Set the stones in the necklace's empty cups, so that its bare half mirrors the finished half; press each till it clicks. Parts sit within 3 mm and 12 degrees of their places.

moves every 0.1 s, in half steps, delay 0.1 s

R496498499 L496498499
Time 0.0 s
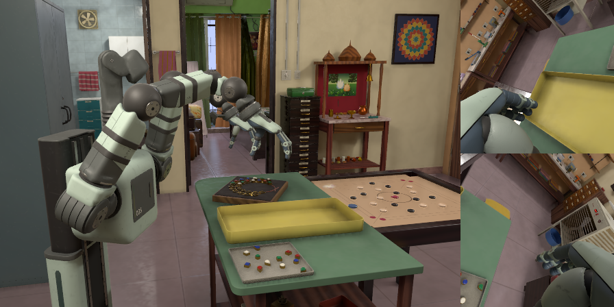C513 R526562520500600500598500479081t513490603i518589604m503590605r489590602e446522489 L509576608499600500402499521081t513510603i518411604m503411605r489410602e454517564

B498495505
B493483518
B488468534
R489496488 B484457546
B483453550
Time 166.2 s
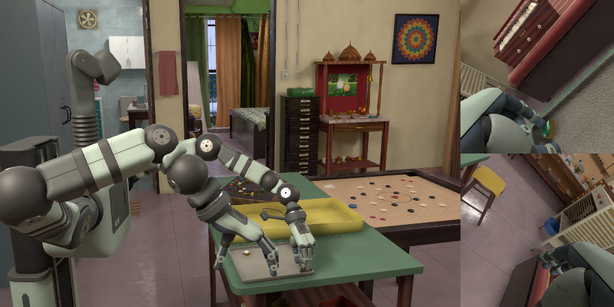C513 R506589415500600500600500498081t513490603i518589604m503590605r489590602e420548393 L548643513500600500463500593013t513479604i513443606m506464563r492466555e480565561

L499498504500496500500
L503494497500490500500i500500499
L502492494500486500500
L501492496500486500500
hold
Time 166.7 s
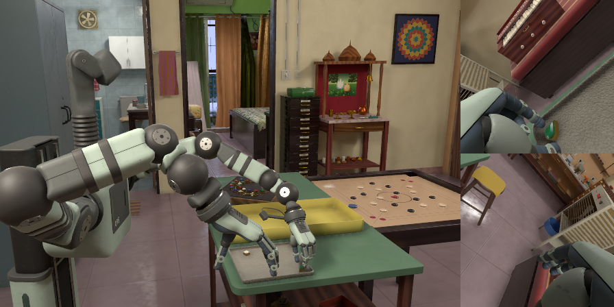C513 R506589415500600500600500498081t513490603i518589604m503590605r489590602e420548393 L548642513500600500457500590013t513479604i513443605m506464563r492466555e479563560

hold
hold
L498506499
L499512497
L499512497
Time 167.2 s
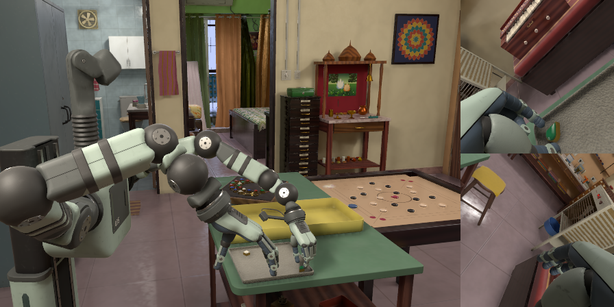C513 R506589415500600500600500498081t513490603i518589604m503590605r489590602e420548393 L548643512500600500454500589013t513479604i513443605m506464563r492466555e479563560

L500510500
L500506500
hold
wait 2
Lt500497500i500501500
L497500503t500496500i500503500
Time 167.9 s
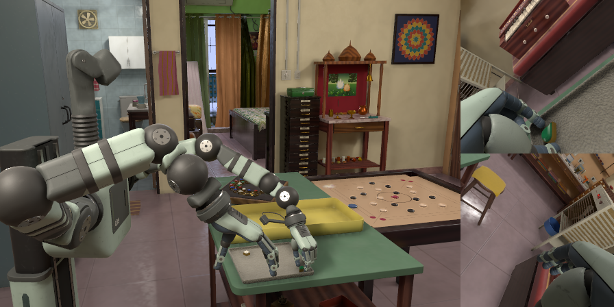C513 R506589415500600500600500498081t513490603i518589604m503590605r489590602e420548393 L549645512500600500454500589013t513479604i513443605m506464563r492466555e480565559

Lt500496500
Lt500496500
Lt500497500i500503500
Lt500497500
Lt500496500i500503500
Lt500499500i500499500
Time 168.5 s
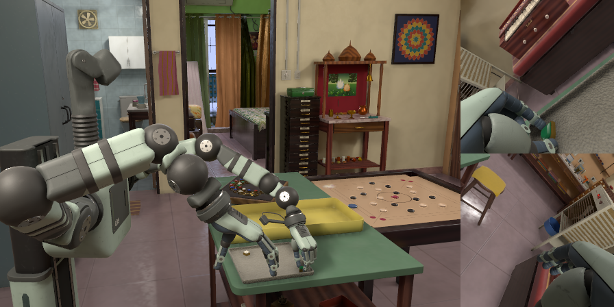C513 R506589415500600500600500498081t513490603i518589604m503590605r489590602e420548393 L549645512500600500454500589006t513473604i513446605m506464563r492466555e480565559

Lt500496499i500504499m500500499r500500499
Lt501493498i501507498m500500497r500500497
L497496501498498499500i501508498
L497488501498496499500t500492498i501508498m500500497
L496472505500488500500m500500497r500500498
L494454511500480500500r500500498
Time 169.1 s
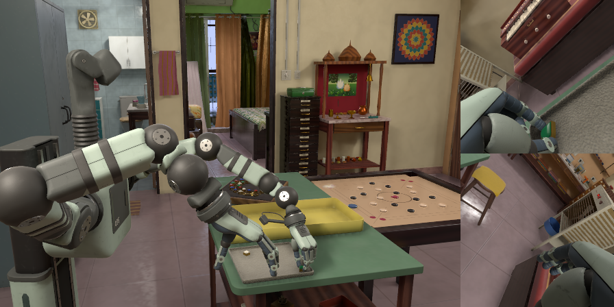C513 R506589415500600500600500498081t513490603i518589604m503590605r489590602e420548393 L549644512500600500452500588004t513472604i513448605m506463559r492466552e479562559

L491440529500472500500m500500497r500500498
L484432556499464502500
L477438583499460502500m500500497r500500498
L472456606500460500500
L469476620500462500500
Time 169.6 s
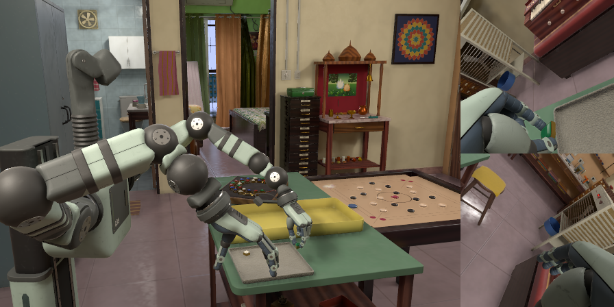C513 R506589415500600500600500498081t513490603i518589604m503590605r489590602e420548393 L545629526500600500428500569004t512472604i513447605m506463555r492466550e469543568

L467490626500460500500t501493498m500499498r500499498e461464567
L467498626499460502500
L468500624499460502500
L468500624500460500500
L468500624500462500500r500499500
